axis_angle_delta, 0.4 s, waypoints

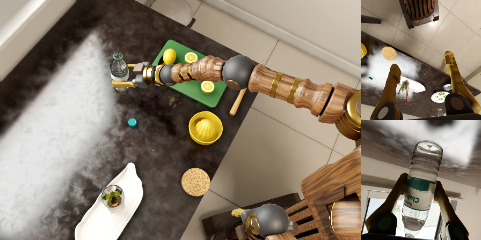R 558 -714 77, 75 -45 -48, 51 86 0, 57. L 359 -61 264, 0 0 -100, 0 100 0, 100. Camera 643 -19 1222, -20 -37 -91, -96 27 10

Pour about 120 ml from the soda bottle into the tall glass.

right position: 1.2 2.1 2.8; rotation: -0.62 0.20 0.76 2.5; gripper: 5.3
left position: 0.0 0.0 0.0; rotation: -0.27 -0.95 0.15 0.1
